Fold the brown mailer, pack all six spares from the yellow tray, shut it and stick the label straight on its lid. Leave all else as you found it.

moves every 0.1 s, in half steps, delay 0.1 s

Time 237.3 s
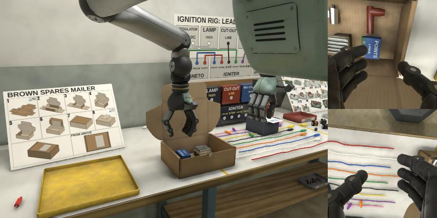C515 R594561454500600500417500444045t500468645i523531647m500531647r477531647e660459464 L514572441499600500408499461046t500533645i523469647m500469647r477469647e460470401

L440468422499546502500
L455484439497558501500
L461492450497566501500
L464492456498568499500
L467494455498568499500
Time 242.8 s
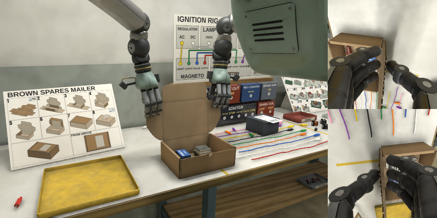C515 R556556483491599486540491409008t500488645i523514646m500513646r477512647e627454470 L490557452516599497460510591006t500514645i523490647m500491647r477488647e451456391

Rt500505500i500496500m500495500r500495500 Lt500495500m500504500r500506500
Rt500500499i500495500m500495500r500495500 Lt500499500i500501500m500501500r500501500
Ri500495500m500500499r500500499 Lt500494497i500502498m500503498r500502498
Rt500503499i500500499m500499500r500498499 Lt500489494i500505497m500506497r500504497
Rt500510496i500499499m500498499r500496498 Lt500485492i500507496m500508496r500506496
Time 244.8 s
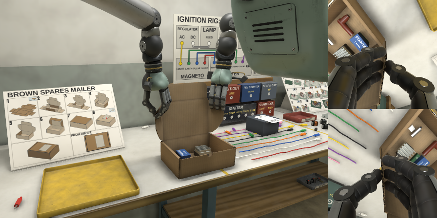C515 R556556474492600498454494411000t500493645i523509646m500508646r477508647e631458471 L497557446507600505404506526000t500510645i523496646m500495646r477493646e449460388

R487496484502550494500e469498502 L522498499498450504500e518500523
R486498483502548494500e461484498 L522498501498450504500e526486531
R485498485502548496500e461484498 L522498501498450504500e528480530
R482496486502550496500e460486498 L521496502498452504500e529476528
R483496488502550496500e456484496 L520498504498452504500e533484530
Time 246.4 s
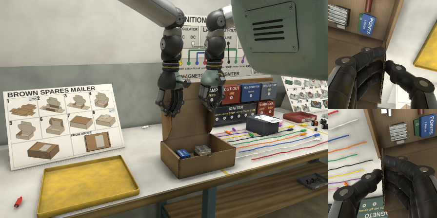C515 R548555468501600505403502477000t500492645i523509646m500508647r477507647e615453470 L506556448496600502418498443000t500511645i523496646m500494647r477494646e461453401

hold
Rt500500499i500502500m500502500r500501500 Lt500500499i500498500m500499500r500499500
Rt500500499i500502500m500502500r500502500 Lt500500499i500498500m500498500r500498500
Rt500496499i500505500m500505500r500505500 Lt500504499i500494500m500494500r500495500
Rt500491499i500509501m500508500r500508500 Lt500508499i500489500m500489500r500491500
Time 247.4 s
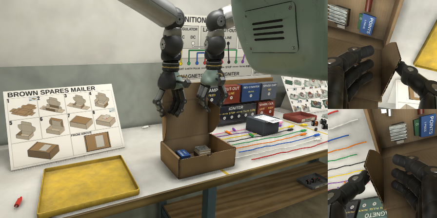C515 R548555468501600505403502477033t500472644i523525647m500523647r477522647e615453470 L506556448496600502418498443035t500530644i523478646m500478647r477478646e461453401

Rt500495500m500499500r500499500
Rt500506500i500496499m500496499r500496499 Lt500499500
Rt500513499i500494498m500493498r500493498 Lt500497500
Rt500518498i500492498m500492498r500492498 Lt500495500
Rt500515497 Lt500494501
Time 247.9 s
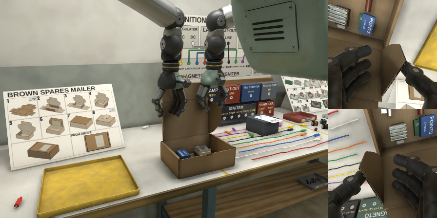C515 R548555468501600505403502477035t500469644i523523646m500522646r477521646e615453470 L506556448496600502418498443043t500536644i523475646m500475647r477475647e461453401

Rt500509499r500496500 Lt500494501
Rt500495503i500506502m500508502r500509502 Lt500494501
L501498498t500494500
Rt500492503
Rt500494501i500503500r500504500 Lt500496500
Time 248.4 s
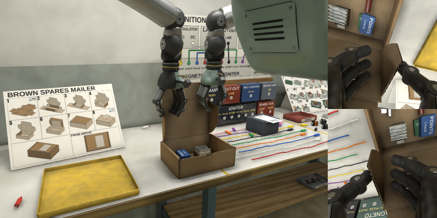C515 R548555468501600505403502477029t500475645i523522646m500522646r477521647e615453470 L506556448496600502418498443038t500530645i523475646m500475647r477475647e461453401

Lt500496500
hold
Rt500500501
R503486499500496500500t500502500 L501486498501504498500t500498499
R505468498499490502500 L498468495501510498500
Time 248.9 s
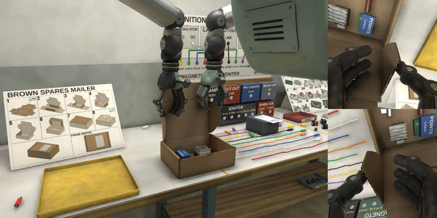C515 R548555468501600505403502477038t500469646i523525646m500525647r477525647e615453470 L506556448496600502418498443035t500527645i523475646m500475647r477475647e461453401

R509452500498480504500t500503499 L494452493503520499500t500499499
R515440500498472506500t500504499 L491438492504528495500
R524442504497462512500 L482440486507538490500t500501500
R534454508493450521500e592482494 L469454480511550481500
R539466510491444526500 L464466478513556475500
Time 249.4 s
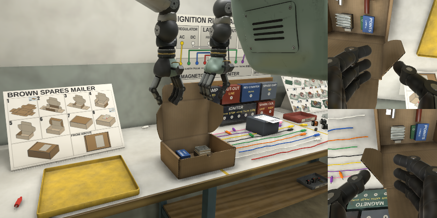C515 R551543469494600503410496457035t500472645i523525646m500525647r477525647e625446469 L504544446501600506407504462034t500526644i523475646m500475647r477475647e455446392

R539470510490442528500 L464470478516558474500e441504409
R535470511492440529500 L468470484517560477500
R525470513496442529500 L473470493518558479500
R507468518502442529500 L482468507522558484500
R489468521510442528500e518496493 L491468520527558488500
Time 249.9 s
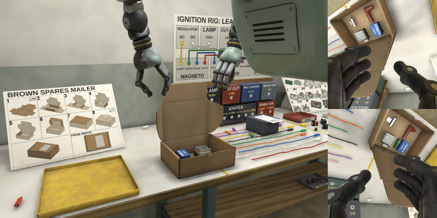C515 R560534472471595487450473418034t500473645i523525646m500525647r477525647e652447465 L495535442529595512405527517034t500527645i523475646m500475647r477475647e440447370

R477466523513442530500e502490496 L499466532531558489500
R470466524513442530500 L503466538532558492500
R465466524516444529500 L505466539532558492500
R465466524518444530500 L507466540532558492500
R472470520514448528500 L506468537529552493500e512488523
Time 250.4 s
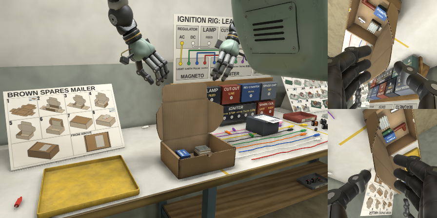C515 R553525479456587477507477403034t500473645i523525646m500525647r477525647e653446464 L495526451546587517432523570034t500527645i523475646m500475647r477475647e439446367

R476474516512458523500 L504474530526542496500e514486523
R483482510509474515500 L504482517517526496500
R495492502504488506500 L504492506508512497500
R502498496
L502498496
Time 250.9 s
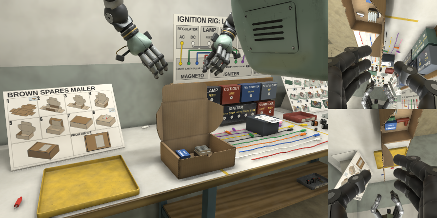C515 R547520483451582469540490409034t500473645i523525646m500525647r477525647e649444465 L496521458556581516460510591034t500527645i523475646m500475647r477475647e441444371

R501498498
R496508494502500501500 L507508499
R487524484 L520524500502500501500
R475542476502502501500 L531542503
R466556472502502501500 L541554507502500501500
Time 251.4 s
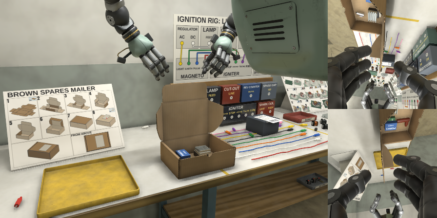C515 R546522481451582470541491409034t500473645i523525646m500525647r477525647e649446466 L498523458556581516460509591034t500527645i523475646m500475647r477475647e441446372

R467556475 L541556507
R473548477 L534548506502500501500
R482530486 L523530503
R493512491 L512512498
hold
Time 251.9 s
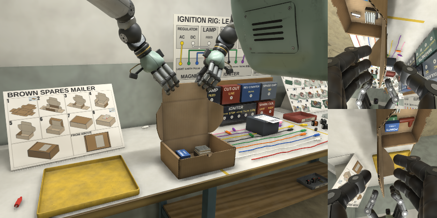C515 R538536476450582471540492409034t500473645i523525646m500525647r477525647e643453469 L507536461555582517460508591034t500527645i523475646m500475647r477475647e443452378

R502496496
Re496494500
hold
hold
hold
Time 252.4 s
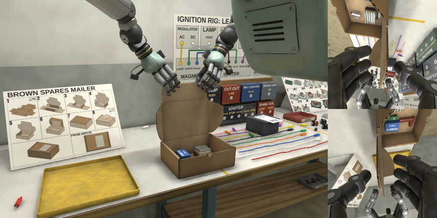C515 R538536476450582471540492409034t500473645i523525646m500525647r477525647e643452468 L507537460555581517460508591034t500527645i523475646m500475647r477475647e443453378

Rt500504500i500497500m500496500r500496500 Lt500497500i500503500m500504500r500503500
Rt500506500i500495500m500495500r500495500 Lt500496500i500505500m500505500r500505500
Rm500495500r500495500 Lm500505500
Rt500506500i500495500m500495500r500495500 Lt500496500i500505500m500505500r500505500
Rt500506500i500495500m500495500r500495500 Lt500496500i500505500m500505500r500505500
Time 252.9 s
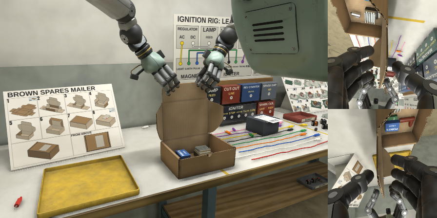C515 R538536476450582471540492409025t500478645i523521646m500520647r477521647e643452468 L507537460555581517460508591027t500524645i523479646m500479647r477479646e443453378

Rt500506500i500495500m500495500r500495500 Lt500496500i500505500m500505500r500505500
Rt500506500i500495500m500494500r500495500 Lt500496500i500505500m500505500r500505500
Rt500506500i500495500m500495500r500495500 Lt500496500i500505500m500505500r500505500
Rt500506500i500495500m500494500r500495500 Lt500496500i500505500m500505500r500505500
Rt500506500i500495500m500494500r500495500 Lt500496500i500505500m500505500r500505500
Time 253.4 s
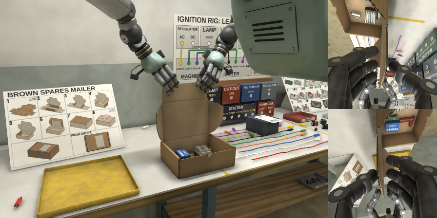C515 R538536476450582471540492409009t500486645i523514647m500513647r477514647e643452468 L507537461555581517460508591014t500518644i523486647m500486647r477486647e443453378

Rt500506500i500495500m500494500r500495500 Lt500496500i500505500m500505500r500505500
Rt500506500i500495500m500494500r500495500 Lt500496500i500505500m500505500r500505500
Rt500501500i500495500m500495500r500495500 Lt500496501i500505500m500506500r500505500
Ri500495500m500499499r500495500 Lt500496501i500505500r500505500
Rt500508496i500498499m500496498r500497499 Lt500496501m500501500r500501500
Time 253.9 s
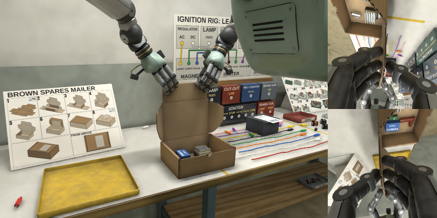C515 R538536476450582471540492409000t500490646i523508647m500507648r477508647e643452468 L507537460555582517460508591003t500513645i523493647m500493647r477493647e443453378

Rt500516492i500496497m500494496r500496497 Lt500494500i500501500
Rt500521489i500494496m500491496r500494496 Lt500496498i500502499m500504499r500503499
Lt500490495i500506497m500508497r500508497
Rt500518491i500493497r500493497 Lt500486492i500510495m500512495r500511495
Lt500484491i500510495r500511495
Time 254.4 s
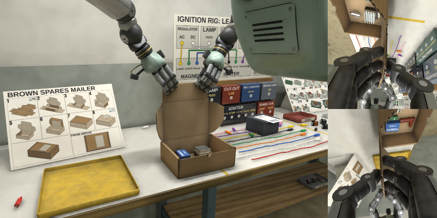C515 R538536476450582471540492409000t500492645i523508646m500507647r477507646e643452468 L507537461555581517460508591000t500510645i523495647m500494647r477494647e443453378

Lt500484492i500510496m500511495
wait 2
L501498498
R506500487507500503500 L506500487506500502500
R514502469517500507500 L514504469515500506500e484498471
R523508447528500512500 L521508446527500514500
R532516427539500517500 L529516428540500519500
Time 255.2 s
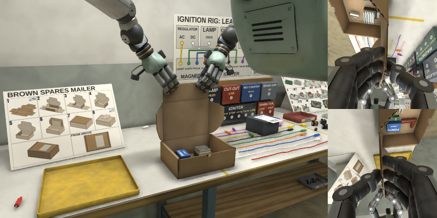C515 R539536473448582476540498408000t500492645i523508646m500507647r477507646e647452468 L508537458554582521460503592000t500510645i523495646m500495647r477494647e441452375

R534522421546500520500 L533524423546500520500
R531528428548500521500 L530528430548500521500
R525530443550500522500e549544482 L524530445550500522500
R518530453550500522500 L520532459550500522500
R514528463546500520500r500491496 L516530468546498520500
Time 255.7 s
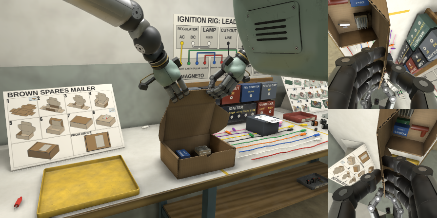C515 R546539456433574509536543417000t500492645i523507646m500507647r477508646e664459462 L516540441539574554465458583000t500510645i523496646m500495647r477494646e434460356

R511526470538500519500 L514528473540498518500
R509524475534500517500 L513526480537500516500i500506497r500512495
R507522479535500515500 L512524483536500513500
R505522483537502516500 L508524486536500513500e513584486
R504522486536502518500i500496498r500489495e489598480 L507524488535498515500e517586505
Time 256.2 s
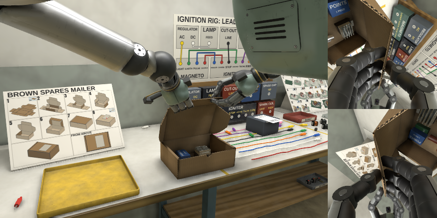C515 R549545450423554533527575440000t500492645i523506645m500507647r477509647e674480455 L518545435529554579474425561000t500511645i523498646m500496647r477494647e432479343

R504526491540500519500 L507528490540498518500
R503530493546502520500 L506532492548500521500
R505536493550502522500 L506536492551500522500e545608496
R503536497551502522500e473594458 L504536495550498522500t500483492i500504498m500509496
R502536501551502522500e474586454 L503536499550498522500
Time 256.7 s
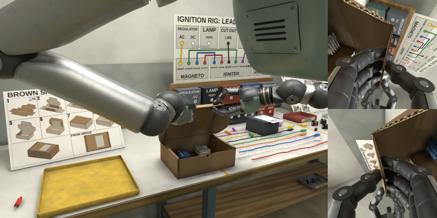C515 R550550448416524548512596473000t500492645i523505645m500507647r477510647e670505448 L519551433522524595489404526000t500511645i523498646m500496647r477494647e440503343

R500536504551502522500e476580450 L502536501551498522500e552582496
R498536510550502522500i500497499m500490496r500487494e476576446 L500536504550500520500e557582483
R495536511550502522500e472574444 L499536506550500520500e562578483
R495532511544500519500e468564449 L497530507544500519500e559568489
R495528511535500515500e469552456 L497526507535500515500i500503499r500514494e553554493
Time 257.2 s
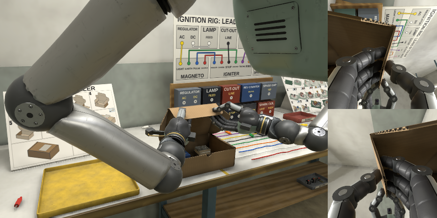C515 R549558450415482550491598520000t500492645i523505645m500507647r477510647e663526435 L518559435521482596509402480000t500511645i523498646m500496647r477493648e454524342

R496518509518500508500i500499500r500486494e478532471 L498518504520500509500e537532496
R498510504506500502500
Lr500516493
hold
Rt500514494m500493497r500488495 L502504496t500486494i500502499m500508497r500513494
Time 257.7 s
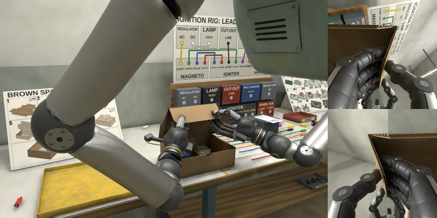C515 R549561451417467546484592537000t500491645i523505645m500507647r477510647e659533429 L518562437522468592516408464000t500511645i523498646m500495647r477492648e461531341

Rt500505498m500497499r500495498 Lt500495498i500501500m500503499r500505498
R500502500t500499500i500501500m500501500r500501500e505502493 L502502496t500501500i500499500m500499500r500499500e500502489
R498500499e509504489 L502500496e501502483
R499496497496500498500i500502500m500501500r500501500e510500491 L502496494496500498500i500499500m500499500r500499500e498500484
R505484493485500494500t500500499i500502500m500501500r500501500 L502484490485500494500t500500499i500498500m500499500r500499500
R512472488471500487500t500499499i500503500m500503500r500503500 L502470481471500487500t500502500i500497500m500497500r500497500
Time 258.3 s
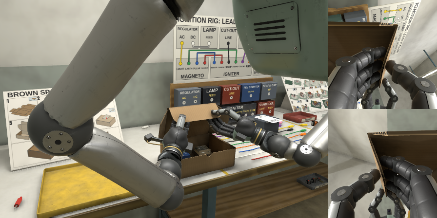C515 R548560452417468546485592536002t500488646i523505645m500508647r477512647e661533428 L518561437522469592516408465002t500513645i523497646m500494647r477491648e461532338

R526456481454500480500t500495499i500507501m500507500r500506500 L496456468456500481500t500506499i500491500m500492499r500493499
R541444476443500475500t500490499i500511501m500510500r500508500 L489444454443500475500t500510499i500487500m500488499r500490498
R552444481438500471500t500486499i500513501m500512500r500510500 L478446449437500475500t500514499i500485501m500487500r500489499
R556450492439502469500t500487500i500514501m500512500r500511500 L467450455435498478500t500514499i500485500m500487500r500489499e433374449
R543468501457504475500t500488500i500513500m500512499r500512499 L469468471451496487500t500512500i500486501m500487500r500489500e453398469
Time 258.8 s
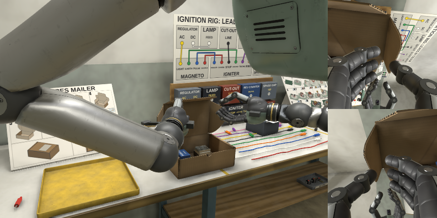C515 R556550448415507553504600493018t500480645i523515646m500517647r477519647e681514432 L515551428519507598498400508020t500522645i523485646m500484646r477482647e444511326

R526486509476504481500t500491500i500511500m500511499r500510499 L475484487469496495500t500509500i500488500m500489500r500490500
R517496512485502485500m500507500r500506499 L479496498479498498500t500505501
R517496512486502487500m500504500r500502500 L479496498481498498500t500502501
R516494509488502488500i500502500e510462511 L480496496481496498500t500499500e484452506
R513496506492502492500e503470512 L483496495485496500500e485456515
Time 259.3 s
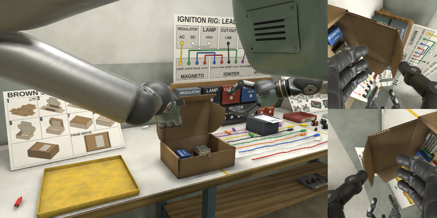C515 R564547450421536550521592467044t500468645i523530646m500530646r477531646e691497433 L508547424517537591490408539046t500534645i523470646m500470647r477470647e437492319

Re502486505 Lt500499500e492474509
hold
hold
R499498497 L501498498
R498498499499498497500e493482521 L497498501497502501500
